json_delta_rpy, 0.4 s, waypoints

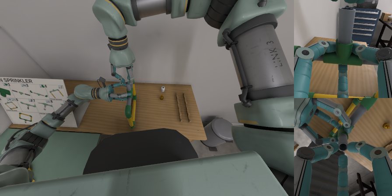R 446 43 295, 0 0 -100, 2 -100 0, 19, tips 0 -17 146, 15 9 146, -15 9 147. L 447 46 202, -7 -100 -3, -83 4 56, 29, tips 0 23 146, 20 -8 146, -20 -12 146. Base. Head -7 53. Camera 100 -7 603, 60 -7 -80, -12 -99 0

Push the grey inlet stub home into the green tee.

{"right": {"position": {"x": 0.1, "y": 0.0, "z": -0.2}, "grip": 0.04, "thumb": {"thumb_x": 0.0, "thumb_y": 6.1, "thumb_z": 0.0}, "index": {"index_x": -5.1, "index_y": -2.7, "index_z": 0.0}, "middle": {"middle_x": 7.2, "middle_y": -4.6, "middle_z": 0.1}}, "left": {"position": {"x": -0.3, "y": -0.1, "z": -1.8}, "rotation": {"roll": 0.2, "pitch": 0.1, "yaw": 0.0}, "grip": 0.10, "thumb": {"thumb_x": 0.0, "thumb_y": -33.1, "thumb_z": -20.0}, "index": {"index_x": -41.0, "index_y": 19.7, "index_z": -34.0}, "middle": {"middle_x": 40.1, "middle_y": 24.2, "middle_z": -34.5}}, "head": {"pan": -0.1, "tilt": 0.0}}
